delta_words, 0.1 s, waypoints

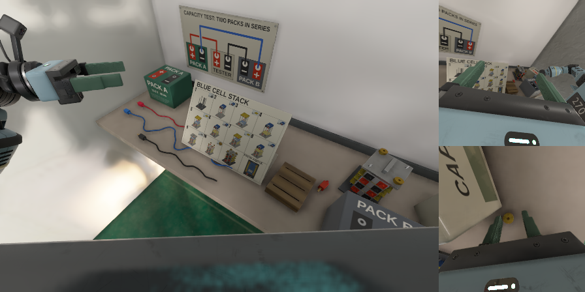R 618 603 94, 23 97 -7, -34 1 -94, 42. L -208 182 355, 93 7 35, 36 -23 -90, 110. Base. Camera 637, 0 75 66, 100 0 0

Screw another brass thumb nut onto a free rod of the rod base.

R right 5 up 2 away 11 tipaway 0 L right 1 up 1 tipaway 0 B500500500
